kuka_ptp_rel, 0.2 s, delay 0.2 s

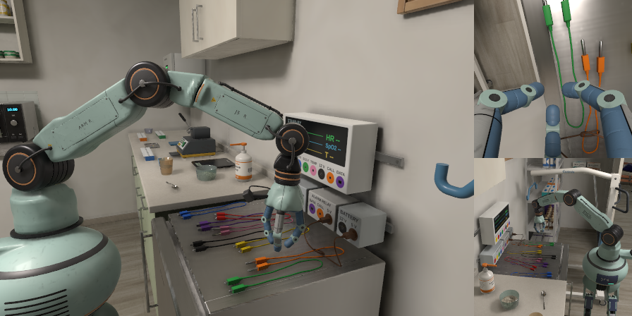R joints 121 56 64 3 69 -81, -351 -533 112, -2 11 -99, 76 -65 -8, 26, tips 0 -21 147, 18 11 146, -18 10 147. Torso joints 281. Base. Camera -911 -195 483, 90 -37 -24, -38 -93 0

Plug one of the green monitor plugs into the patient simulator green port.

PTP_REL {A1 -0.33, A2 2.09, A3 -2.53, A4 -2.54, A5 5.21, A6 -8.88}
GRIP(25.8)
